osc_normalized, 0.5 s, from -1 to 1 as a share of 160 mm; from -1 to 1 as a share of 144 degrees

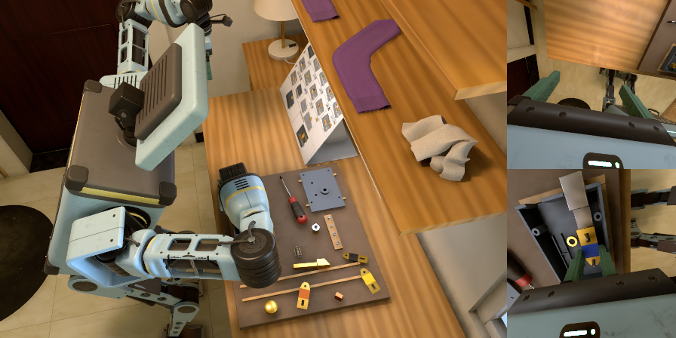R 356 -64 54, 1 0 -100, -100 -5 -1, 27. L 317 364 324, 0 0 -100, 0 -100 0, 110. Base. Camera 383 -764 1152, 2 63 -78, 99 -13 -7

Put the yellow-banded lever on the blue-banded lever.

[0.050, -0.038, 0.173, 0.000, 0.000, 0.000, 0.24, 0.000, 0.000, 0.000, 0.000, 0.000, 0.000, -1.00, 0.000, 0.000, 0.000]
